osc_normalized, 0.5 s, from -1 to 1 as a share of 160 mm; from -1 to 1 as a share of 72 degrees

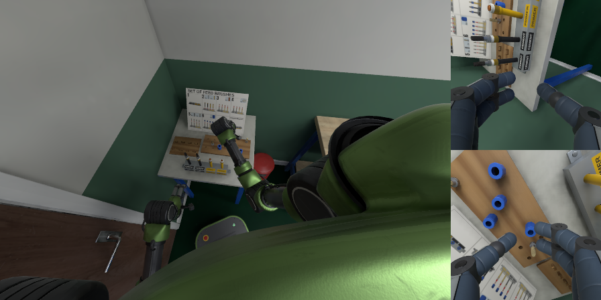R 560 -231 161, 8 2 -100, -53 85 -3, 22, tips 0 -20 146, 12 18 147, -12 19 147. L 350 93 193, 67 -33 -66, -60 29 -75, 26, tips 0 22 145, 12 -21 147, -12 -21 147. Base. Head -22 60. Camera 94 -25 924, 46 -19 -87, -38 -92 0

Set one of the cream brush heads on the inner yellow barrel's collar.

[0.102, -0.683, -0.281, -0.006, 0.030, -0.118, 0.66, 0.000, 0.000, 0.000, 0.000, 0.000, 0.000, 0.000, 0.000, 0.000, 0.000, -0.002, 0.000, 0.000, 0.000, 0.000, 0.59, 0.000, 0.000, 0.000, 0.000, 0.000, 0.000, 0.000, 0.000, 0.000, 0.000, 0.000, 0.000, 0.000, 0.000]
